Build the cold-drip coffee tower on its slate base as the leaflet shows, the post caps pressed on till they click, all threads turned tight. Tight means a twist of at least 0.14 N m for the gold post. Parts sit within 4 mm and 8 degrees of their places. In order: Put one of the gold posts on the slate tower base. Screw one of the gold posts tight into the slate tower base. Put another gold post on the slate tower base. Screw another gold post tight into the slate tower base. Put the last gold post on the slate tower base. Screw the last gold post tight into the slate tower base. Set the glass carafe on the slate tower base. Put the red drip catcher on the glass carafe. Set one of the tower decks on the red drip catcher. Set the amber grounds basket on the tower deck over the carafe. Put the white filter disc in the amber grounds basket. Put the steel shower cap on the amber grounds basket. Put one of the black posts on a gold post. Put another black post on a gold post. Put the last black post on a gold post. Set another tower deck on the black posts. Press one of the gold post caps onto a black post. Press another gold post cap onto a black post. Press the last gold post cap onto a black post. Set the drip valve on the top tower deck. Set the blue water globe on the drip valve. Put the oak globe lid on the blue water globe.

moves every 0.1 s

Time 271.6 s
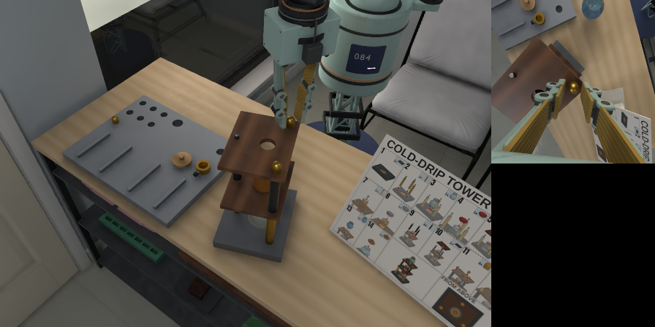C547 R528653423500600500592500539034e571503511

R489476507
R477475514500500500503
R461488523
R450502530
R444513534
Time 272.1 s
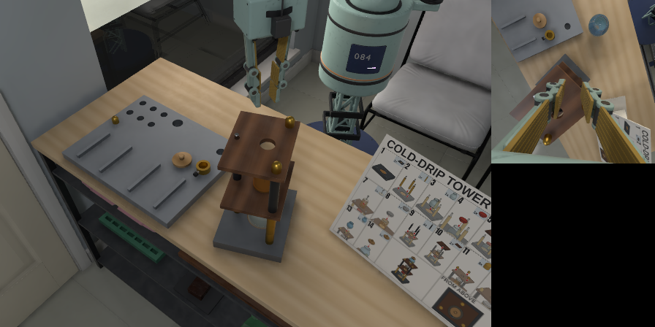C547 R510647433501600499592500539034e565500518

R444516534
R446519534
R446525532
R448530531
R449531531
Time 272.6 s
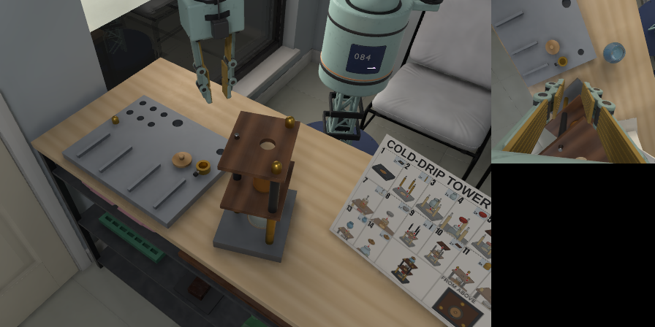C547 R482659450502600499592499539037e547505523

R450533531
R450533530
R450534530
R450534531
R450534531
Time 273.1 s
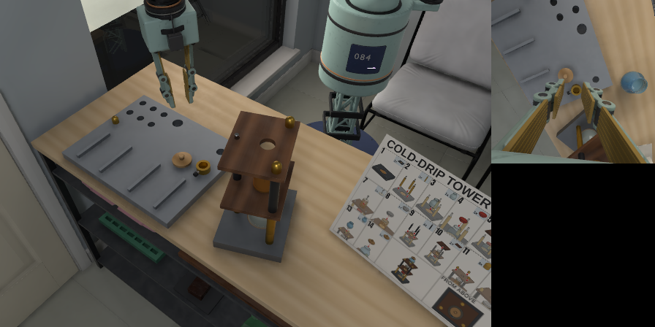C547 R456676466502600500592498539037e527516525

R450534530
R451534530
R450534530
R450533530
R450534530
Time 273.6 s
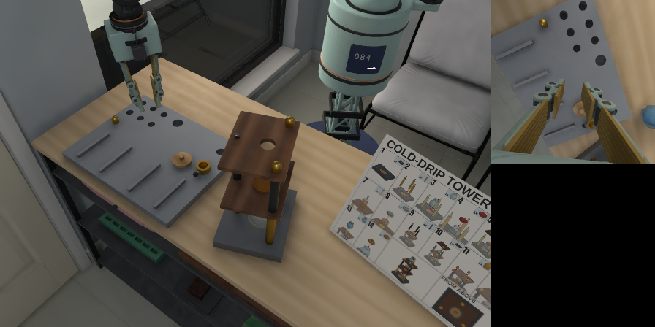C547 R430693481502600500592498539037e507531530

R450534530
R450534530
R450534530
R452533529
R458530525
